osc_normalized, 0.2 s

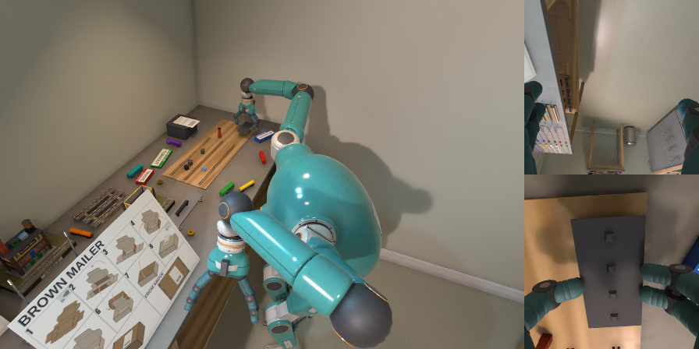R 218 -701 40, 0 -1 -100, -90 43 0, 49, tips 0 -33 132, 12 33 133, -12 33 133. L 299 381 207, 12 47 -88, -96 27 1, 126, tips 0 75 145, 12 -74 147, -12 -74 147. Base. Camera 273 717 866, -9 -77 -63, -100 6 6

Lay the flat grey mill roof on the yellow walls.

[0.119, 0.181, 0.110, 0.000, 0.000, 0.000, 0.46, 0.000, 0.000, 0.000, 0.000, 0.000, 0.000, 0.000, 0.000, 0.000, 0.000, 0.000, 0.000, 0.000, 0.000, 0.000, -1.00, 0.000, 0.000, 0.000, 0.000, 0.000, 0.000, 0.000, 0.000, 0.000, 0.000, 0.000, 0.000]
